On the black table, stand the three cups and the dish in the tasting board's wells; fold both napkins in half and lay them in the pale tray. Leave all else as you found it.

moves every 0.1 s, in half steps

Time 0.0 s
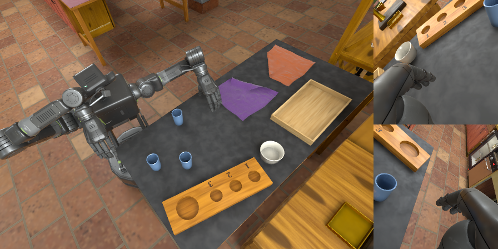C554 R400675356500600500549500413096t515488623i521606624m504606625r487607622l472604602e318646345 L502691418500600500451500587096t515512623i521394624m504394625r487393622l472396602e489693499

R496498501 L498498501
R497492503 L496490501
R495476504497500499500e512498491 L495476504497500499500e493474509
R494458507e515488490 L494456507e488448520
R492442507e514476492 L494440507e481422529
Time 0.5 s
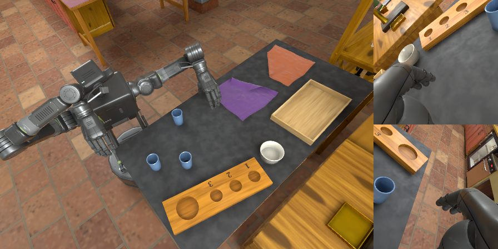C554 R400671356500600499549499413096t515488623i521606624m504606625r487607622l472604602e319645344 L502687419500600499451501587096t515512623i521394624m504394625r487393622l472396602e488688501

R494436507e512466502 L493434505e478402530
R496442501e508466503 L496442501e477406528
R499452498e504466505 L499452498e482418524
R499458496e502466506 L499456498e483424522
R499456498e500464506 L499454498e484424519
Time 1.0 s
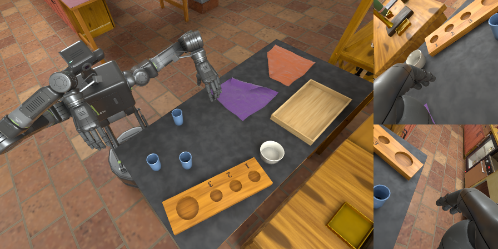C554 R399658357500600499549499413096t515488623i521606624m504606625r487607622l472604602e320637345 L502674419500600499451501587096t515512623i521394624m504394625r487393622l472396602e483666507

R497456499e498462507 L498454501e484424519
R497454499e501462508 L497454499e484420515
R499456496e500464506 L499454498e484420513
R500466496502500499500e501472504 L500466496e488430509
R500484496e502484499 L500482496502500499500e496454506
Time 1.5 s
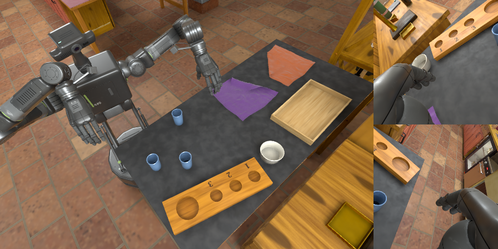C554 R400647356500600499549499413096t515488623i521606624m504606625r487607622l472604602e320628347 L502664419500600500451500587096t515512623i521394624m504394625r487393622l472396602e479647511

R500496496e505496496 L499494496e499480503
hold
hold
R496496501500500500500 L498494501
hold
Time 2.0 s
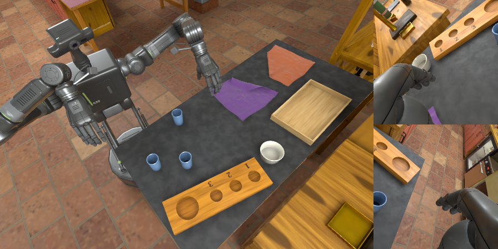C554 R400648356500600500549500413096t515488623i521606624m504606625r487607622l472604602e320628346 L502664418500600500451500587096t515512623i521394624m504394625r487393622l472396602e479644511

R494498500 L499494503t500497501i500503501m500503500r500503500l500502501
R484504493500498500500e479494502 L508490510500502496500t500492501i500508501m500509500r500509500l500506503
R470512484500496500500e452490504 L521484520502506488500t500488501i500511501m500512500r500512500l500508504
R446524472500494500500e420494504 L538476537502510478500t500488500i500512500m500512500r500512500
R428536464500492500500e408518495 L551470549503512469500t500497500i500501500m500501500r500505500l501505502
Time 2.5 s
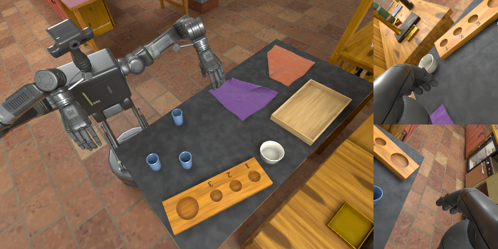C554 R394651352500600500552500414096t515488623i521606624m504606625r487607622l472604602e312627346 L508661423510600501455504589077t515499624i521408625m504407625r488407622l472404606e479647512

R416544456500490500500e401542489 L561466558503514464500t500485501i500507501m500504500r500506500l501506503
R412548451500488500500e397560489 L565464561504516462500t500496500i500504500m500504500
R409548448500488500500e392564498 L559468556504516460500t500489500i500505500m500504500r500503500
R409548450500488500500 L547474548504516460500t501480498i500510500m500506500
R409550450500488500500 L532484539504516462500t500502500i500498500m500501500
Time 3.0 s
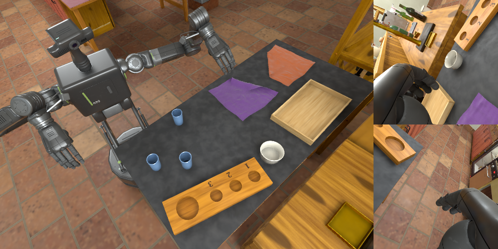C554 R375662341500600500559500419096t515488623i521606624m504606625r487607622l472604602e287640345 L522654435537593500468513594059t515486625i521413626m504411625r488411622l473409609e486671505

R409550448500488500500 L522490534505516464500t500509500i500498500
R407548450500488500500 L506498526507518474500i500495499m500499500
R410548452500488500500 L492504518508520486500
R415546454500488500500 L469518504509524505500e496510506
R424542459500490500500 L448528488510526520500e494492522
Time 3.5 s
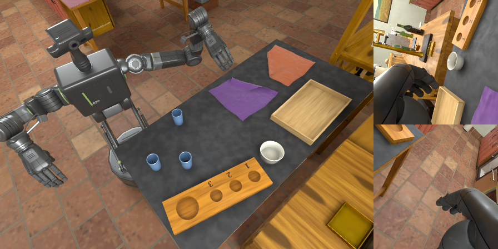C554 R354674329500600500567500426096t515488623i521606624m504606625r487607622l472604602e265655353 L523655440552586496486513598068t515494625i521411625m504411625r488411622l473409609e487683499

R443530469500492500500 L425540474510526526500e494490522
R462520479 L410546462510526526500e496502512
R482508488 L403552456508524525500e496506506
L404554452508524525500e495504510
R500498500 L403552454508522525500
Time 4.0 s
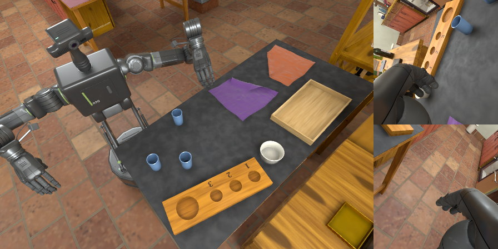C554 R346679324500600500570500428096t515488623i521606624m504606625r487607622l472604602e257660358 L500668430530595494507504600068t515495625i521411625m504411625r488411622l473409609e485682503

L403554454508522525500
L403552454507522523500
L402552453507524523500
L402552453507524523500
L404554454507522523500e505488491
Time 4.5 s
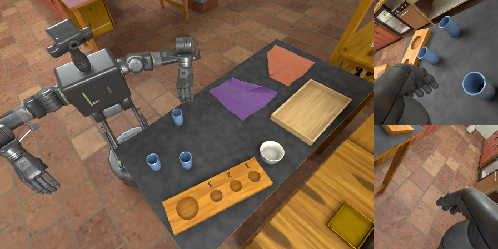C554 R346679324500600500570500428096t515488623i521606624m504606625r487607622l472604602e258660358 L479680420513599497524500597068t515495625i521411625m504411625r488411622l473409609e486681503

L410554458507520523500e507502480
L425554463505518519500e508518471
L451548474503512512500e502522484
L475540486
L492520497499500503500
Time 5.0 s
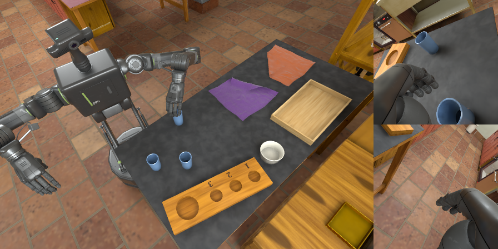C554 R346679324500600500570500428096t515488623i521606624m504606625r487607622l472604602e258660358 L463693412500600500535500594068t515495625i521411625m504411625r488411622l473409609e487683499

L498508501
hold
hold
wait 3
R498498501 L501496502
hold
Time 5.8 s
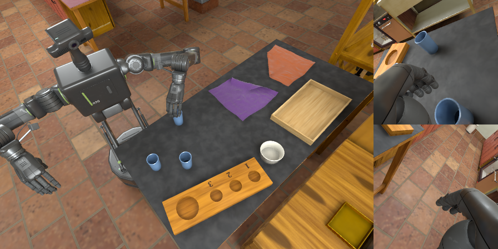C554 R346679324500600500570500428096t515488623i521606624m504606625r487607622l472604602e258660358 L463693413500600500535500594068t515495625i521411625m504411625r488411622l473409609e486684500

hold
L498498501
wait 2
L500508500
L500524500i500501500l500501500
L501544502t500495500i500507500m500506500r500506500l500507501
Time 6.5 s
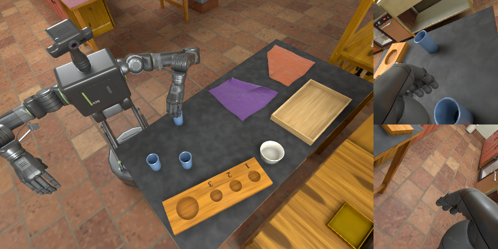C554 R346679324500600500570500428096t515488623i521606624m504606625r487607622l472604602e257660358 L463695413500600500535500594068t515495625i521411625m504411625r488411622l473410609e486685500

L501560502t500489500i500512500m500512500r500512500l500512500
L501560502i500513500m500512500r500512500l500512500
L501550502t500490500i500505500m500505500r500505500l500503500
L501530502t500502500i500501500r500505500l500503500
L498516501t500490498i500505499m500503499r500505500l500503500
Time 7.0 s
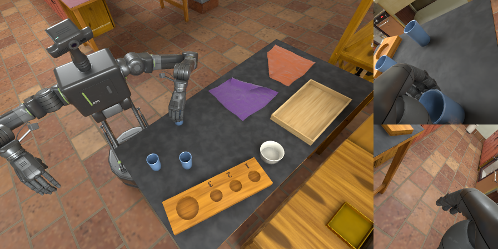C554 R346679324500600500570500428096t515488623i521606624m504606625r487607622l472604602e257660358 L463707413499600500535500594048t515485625i521423625m504421625r488423622l473421609e482694503

Lt501478495i500513498m500507498
L500500500t502469492i499516497m500509498r500502500
Lt502472493
L500496500i499518497m500512498r500504500l500504500
L500480500t502475494i500517497
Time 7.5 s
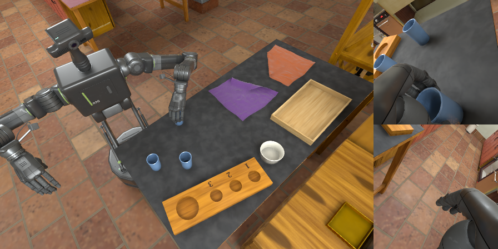C554 R346679324500600500570500428096t515488623i521606624m504606625r487607622l472604602e257660358 L463708413500600500535500594044t515482624i521424625m504422625r488428622l473426609e482694503

L500458500t501478495i500516497m501511498r500503500
L500428500t501480496i500513498m501510498r500503499
L500408500t500483497i499511498m501508498
L505402496t500485498i499510499m500507499r500502500e524446467
L510408492t500487498i499508499r500501500e523480444
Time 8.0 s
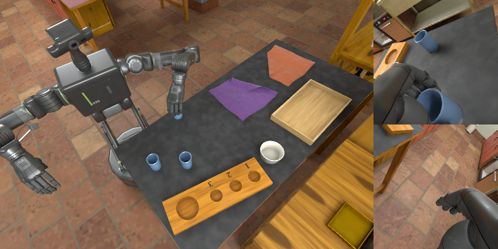C554 R346679324500600500570500428096t515488623i521606624m504606625r487607622l472604602e257659358 L464692413500600500535500594045t516484624i521425625m504423626r487431621l473429609e486682500

L516420485500496500500t500488498m500506499
R500498500 L525438477500482500500t500489499i500507499
L537454468500470500500i500506499m501505499
L547474462500462500500t500489499
L554486457499460498500r500499500
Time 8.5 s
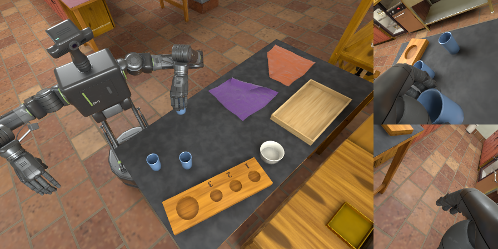C554 R346678324500600500570500428096t515488623i521606624m504606625r487607622l472604602e258660358 L471678407499600500519500598045t515485625i521425626m504424626r487431622l473429609e490681486

L558494451499458498500
L559498449499458498500m500504499r500501500
L559498449499460498500
L560498451499460498500
L557498454499462498500
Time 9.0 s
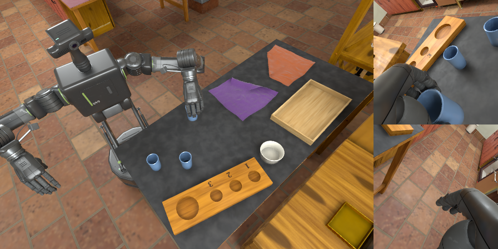C554 R346679324500600500570500428096t515488623i521606624m504606625r487607622l472604602e258660358 L484678396500600500489500599045t515485625i521425626m504424626r487431622l473429609e492681475

L549498461499466498500
L536498471499474498500
L521496483497484499500
L510496492
L502496499500498500500
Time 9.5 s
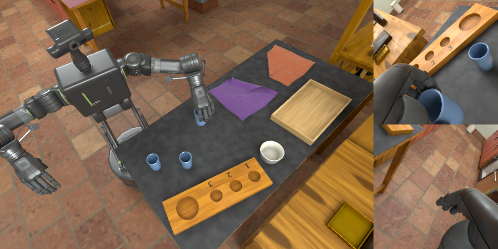C554 R346679324500600500570500428096t515488623i521606624m504606625r487607622l472604602e258660358 L494678388500600500467500594045t515485625i521425626m504424626r487431622l473429609e492681469

L499498503500500500500
L499498503
hold
B502506496
B506517488
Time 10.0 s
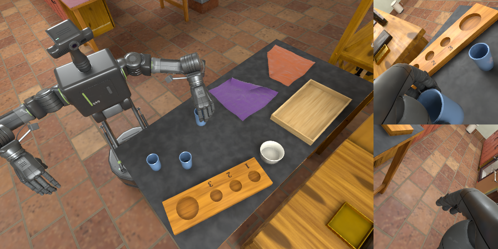C554 R346679324500600500570500428096t515488623i521606624m504606625r487607622l472604602e258660358 L494678388500600500467500594045t515485625i521425626m504424626r487431622l473429609e492681469

B511531477
B516544467
B520553461
B522558457
B522559456
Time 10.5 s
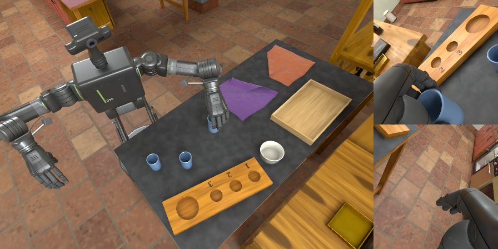C554 R355678330500600500561500421096t515488623i521606624m504606625r487607622l472604602e271660373 L510678376500600500478500598045t515485625i521425626m504424626r487431622l473429609e517681457

B521555458
B518548464
B514537472
B509525481
hold
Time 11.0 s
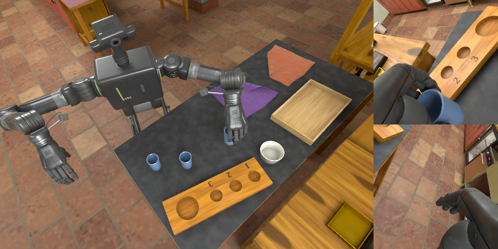C554 R364678334499600500551500414096t515488623i521606624m504606625r487607622l472604602e285660388 L523678361500600500490500600045t515485625i521425626m504424626r487431622l473429609e539681440

hold
hold
hold
hold
hold
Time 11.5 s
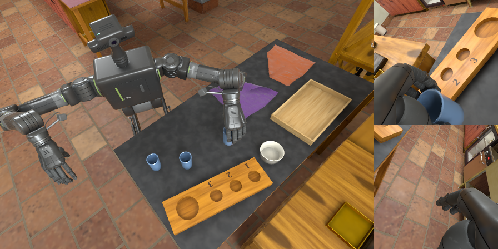C554 R363679334500600500551500414096t515488623i521606624m504606625r487607622l472604602e286660387 L522678361500600500490500600045t515485625i521425626m504424626r487431622l473429609e539681440

hold
hold
hold
L507502491
L519510477
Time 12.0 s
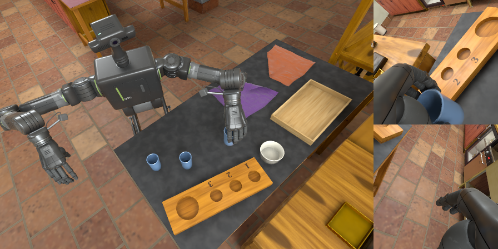C554 R363679334500600500551500414096t515488623i521606624m504606625r487607622l472604602e286660387 L523678360500600500490500600045t515485625i521425626m504424626r487431622l473429609e540681440

L534520456
L546526441
L557532426
L562534422
L565536419
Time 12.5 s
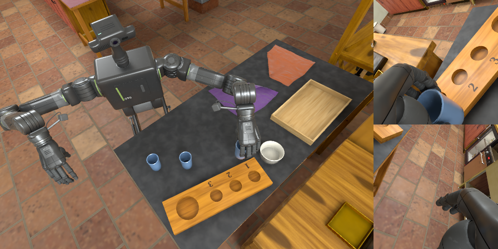C554 R363679334500600500551500414096t515488623i521606624m504606625r487607622l472604602e286660387 L534685346499600501491499600045t515485625i521425626m504424626r487431622l473429609e536683432

L562536422
L555540431
L543540445
L526538468
L512532487
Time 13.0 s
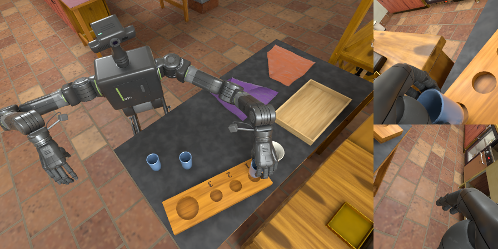C554 R363679334500600500551500414096t515488623i521606624m504606625r487607622l472604602e286660387 L546694331499600501491499600045t515485625i521425626m504424626r487431622l473429609e531683422

L502520499
hold
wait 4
L499496503
hold
hold
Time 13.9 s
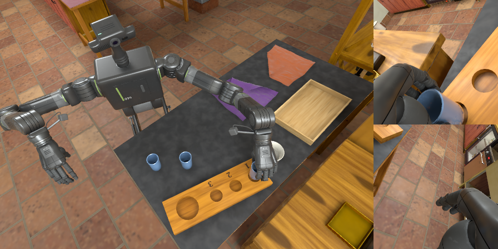C554 R363679334500600500551500414096t515488623i521606624m504606625r487607622l472604602e286660387 L547698330500600500490500600045t515485625i521425626m504424626r487431622l473429609e531684422

L499498503
L496500501
L496504501
L496506501
L498508501
L499510503
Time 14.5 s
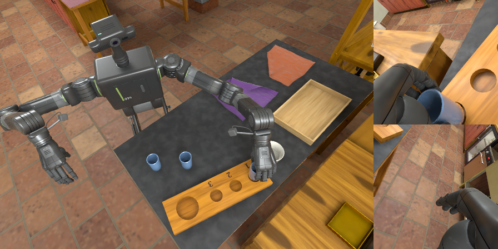C554 R363679334500600500551500414096t515488623i521606624m504606625r487607622l472604602e286660387 L546699330500600500490500600045t515485625i521425626m504424626r487431622l473429609e531685423

L499512503
L499512503
L501510502
L501508502
L501510502
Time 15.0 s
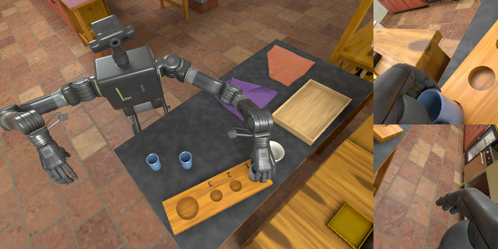C554 R363679334500600500551500414096t515488623i521606624m504606625r487607622l472604602e286660387 L546702330500600500490500600045t515485625i521425626m504424626r487431622l473429609e532687423

L499512503
L499516503m500505498
L501498502500500500500t500487498i499507498m500506498
Li499508498
hold
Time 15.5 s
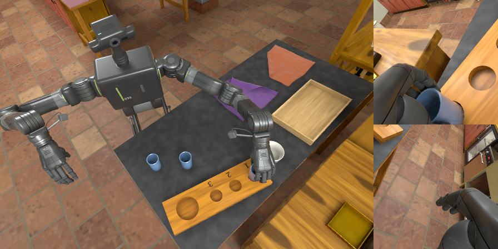C554 R363679334500600500551500414096t515488623i521606624m504606625r487607622l472604602e286660387 L546703330500600500490500600045t515485624i521425625m504424625r487431622l473429609e531687423

Li500507499
hold
hold
L496500501t500484498i500508499
L496506501t500482497i499509499m501507499r500502499
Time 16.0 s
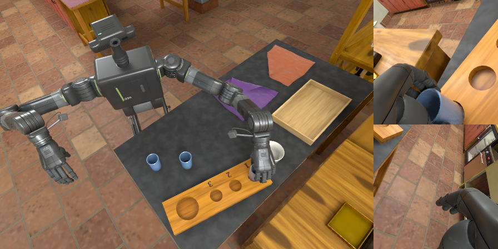C554 R363678334500600500551500414096t515488623i521606624m504606625r487607622l472604602e286660387 L546703330500600499490501600045t515484624i521426625m504424625r487431622l473429609e532687424

L496508501t501481497i499510499r500503499l500501500
L499508503m500508498
L499504503t500483497m500507498r501501500
L499502503t500484497i500509498
Lt500486498i500508499m501506499
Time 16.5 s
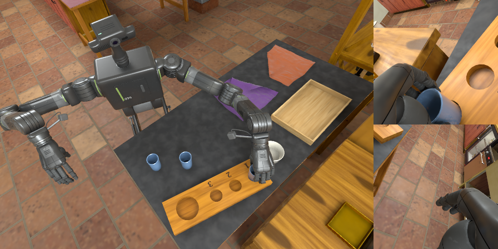C554 R363678334500600500551500414096t515488623i521606624m504606625r487607622l472604602e286660387 L546705330500600499490501600045t515485624i521426625m504424625r488431621l473430609e532688424

Li500507499r500501500
Lt500486498
hold
Lt500487499
Lt500493499i500503499m500503499
Lt500499500i500500501m500500501r501500500
Lt500501500i500499500m500499500r500499500l500499500
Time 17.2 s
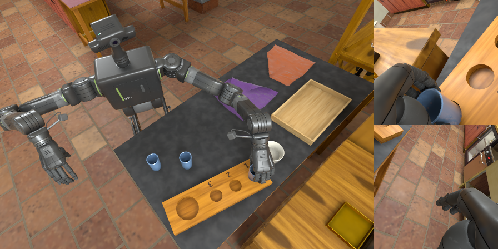C554 R363679334500600500551500414096t515488623i521606624m504606625r487607622l472604602e286660387 L546705330500600499490501600046t515486625i521425626m504424625r488431621l473430609e532688424

Lt500501500i500498500m500498500r500498500l500498500
Lt500502500i500498500m500498500r500497500l500497500
Lt500502500i500497500m500497500r500496500l500496500
Lt500507500i500491500m500492500r500488500l500487500
Lt500508500i500488500m500490500r500483500l500482499
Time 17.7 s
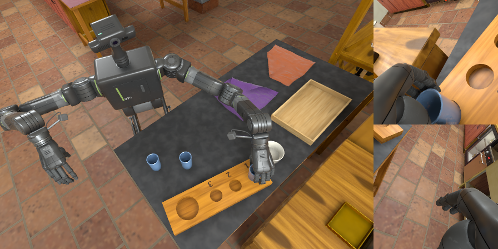C554 R363679334500600500551500414096t515488623i521606624m504606625r487607622l472604602e286660387 L546705330500600500490500600055t515489625i521421626m504419626r488425622l472423609e532688424

Lt500506500l500486499
Lr500492500
hold
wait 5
L501494502
L501488502
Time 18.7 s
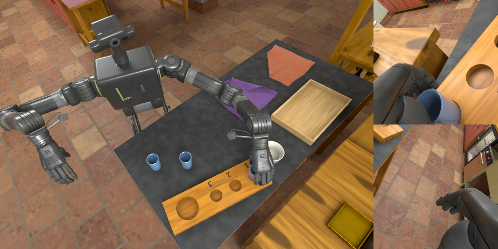C554 R363679334500600500551500414096t515488623i521606624m504606625r487607622l472604602e286660387 L546705330500600500490500600069t515496625i521411626m504412626r488411622l472409608e532688424

L499470503
L499446503
L487426505500496500500
L464418512500494500500
L433434520502490499500
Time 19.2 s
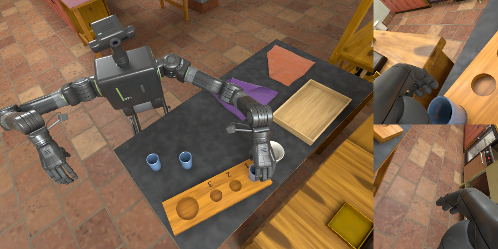C554 R363679334500600500551500414096t515488623i521606624m504606625r487607622l472604602e286660387 L543693331500600500488500599069t515496625i521411626m504412626r488411622l472409608e531683422

L406462528502488499500
L392488532500484500500
L384498533501484502500
L385500535501484502500
L385500535501484502500
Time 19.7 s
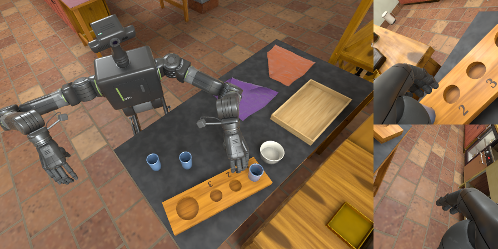C554 R363679334500600500551500414096t515488623i521606624m504606625r487607622l472604602e286660387 L519688338500600500476500597069t515496625i521411626m504412626r488411622l472409608e531686422

L385500535501484502500e482506477
L384498533501484502500e485492472
L384498533502484499500e488470470
L385498535502482499500e489454468
L390500532501484502500e488442468
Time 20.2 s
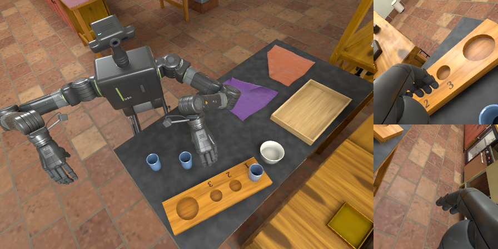C554 R363679334500600500551500414096t515488623i521606624m504606625r487607622l472604602e286660387 L491688345501600500463500593069t515496625i521411626m504412626r488411622l472409608e528683416

L398506531501484502500e485442467
L421516524501488502500e489450477
L455526516e496466491
L486526508e504484505
Le505494507
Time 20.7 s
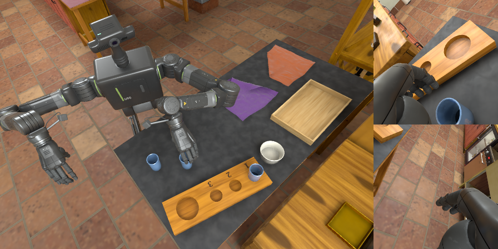C554 R363679334500600500551500414096t515488623i521606624m504606625r487607622l472604602e286660387 L474693349500600501456500590069t515496625i521411626m504412626r488411622l472409608e526673411

hold
L501498502
hold
hold
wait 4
L503514503e505496507
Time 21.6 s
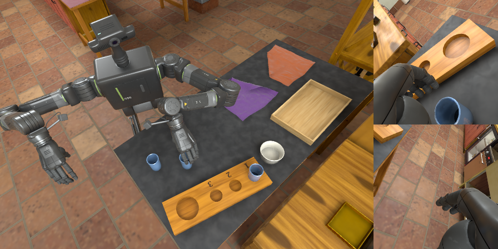C554 R363679334500600500551500414096t515488623i521606624m504606625r487607622l472604602e286660387 L474693349500600501456499590069t515496625i521411626m504412626r488411622l472409608e526672412

L503532503t500498500i500501500m500503500r500502500l500505501e511494513
L503552503t500492500i500506500m500508500r500508500l500510501e512506515
L501558504t500489500i500510500m500512500r500512500l500513500
L501554502t500489500i500510500m500512500r500512500l500509500
L501542502t500491500i500510500m500506500r500505500l500503500
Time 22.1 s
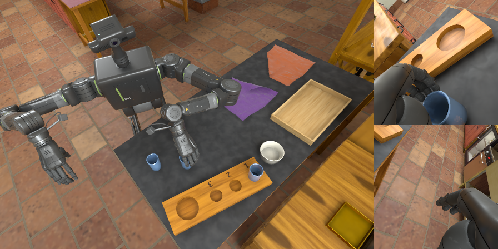C554 R363679334500600500551500414096t515488623i521606624m504606625r487607622l472604602e286660387 L475705350500600501456499590050t515486625i521420626m504422626r488422622l472422609e528675415

L501524502t500503500i500506500m500500499r500504500l500501500
Lt500496499i500503499m500503499r500505500l500504500
Lt500483497i499508498m500507498
Lt502469493i499513497m500509498
Lt502468492i499514497m500509498
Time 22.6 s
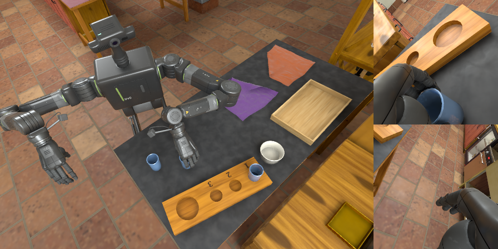C554 R363679334500600500551500414096t515488623i521606624m504606625r487607622l472604602e286660387 L475708349500600501456499590045t515484624i521425625m504424625r488429622l472427609e528677415

L501488504t502470493i500516497m500512498r500501500l500501500
L501472502t501474494i500515497r500503500l500503500
L507446497t501477495i500514497m501512497
L517424493500502500500t501480496i499512498m501509498
L541422479500506500500t501483497i499510499
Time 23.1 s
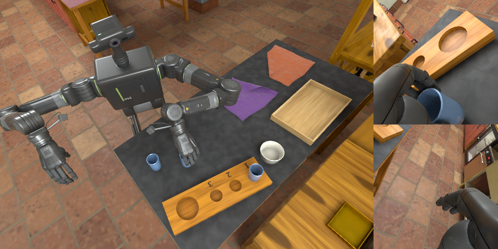C554 R363679334500600500551500414096t515488623i521606624m504606625r487607622l472604602e286660387 L476700349500600501456499590044t516484624i521425625m504424626r488431622l472429609e528673414

L570446464500514500500t500486498i499508499m500508498
L596474449500520500500t500487498e527490541
L607492443498522501500t500488498i500507499e524498540
L608498442498520501500t500488498i500506499m501507498e519502531
L607500443498520501500e512504519
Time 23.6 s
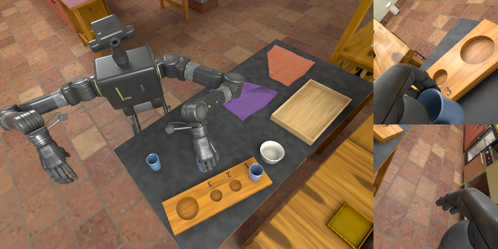C554 R363679334500600500551500414096t515488623i521606624m504606625r487607622l472604602e286660387 L497693337499600501470499595045t516485624i521425626m504424626r488431622l472430609e533670422

L606498441497520499500t500486498
L606498441497520499500t500485498i500507499
L599502446497520499500t500484498
L589510452499518498500m500507498
L565518464499514498500
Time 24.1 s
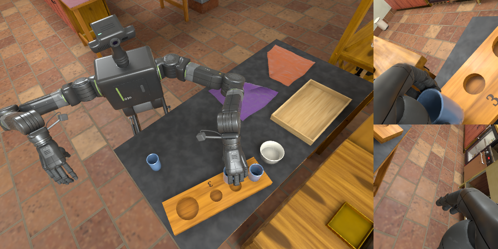C554 R363679334500600500551500414096t515488623i521606624m504606625r487607622l472604602e286660387 L521694324500600500486499599045t515485624i521425625m504424626r488431622l472430609e532671421

L535528480
L512526493
L503514501
hold
Lt500486498
